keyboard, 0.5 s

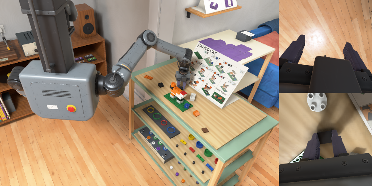R 320 943 1259, 0 100 0, 100 0 5, 31. L -494 1153 1428, 0 100 0, 100 0 -8, 94. Base. Camera 1755, 2 62 78, 100 -2 0

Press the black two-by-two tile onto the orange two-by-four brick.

R> a9 r90 s23 q6 x12
